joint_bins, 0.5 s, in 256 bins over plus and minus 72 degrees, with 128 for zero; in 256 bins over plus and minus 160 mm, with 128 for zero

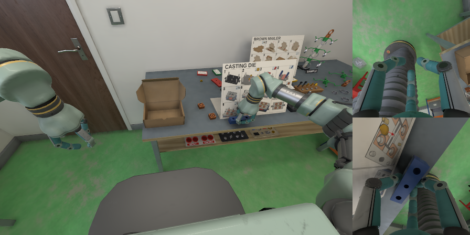R joints 70 61 -75 87 -133 105 -5, 502 -429 28, 0 0 -100, -100 5 0, 21, tips 0 -30 147, 8 10 142, -7 10 142. L joints 110 59 -97 131 -111 111 35, 362 258 198, 0 0 -100, 100 -1 0, 28, tips 0 22 147, 19 -12 147, -19 -11 146. Torso joints 328. Base. Head -8 48. Camera 105 -13 561, 66 -9 -75, -14 -99 0

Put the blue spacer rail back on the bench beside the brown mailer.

129 128 128 129 128 129 128 11 128 128 128 128 128 128 127 128 128 128 128 128 128 128 128 128 50 128 128 128 128 128 128 128 128 128 128 128 128 128 128 128
